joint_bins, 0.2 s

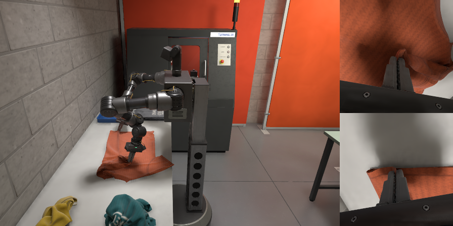R joints 84 34 -125 107 -44 -37 62, 529 -250 31, 41 0 -91, -91 -5 -41, 2. L joints 89 8 -144 135 -71 -46 160, 357 246 54, 31 18 -93, 81 47 36, 2. Torso joints 798. Base. Camera 109 1522 934, -1 -92 -39, -100 1 1

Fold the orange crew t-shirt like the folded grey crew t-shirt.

128 128 128 128 128 128 128 9 121 130 126 125 130 120 128 1 128 128 128 128
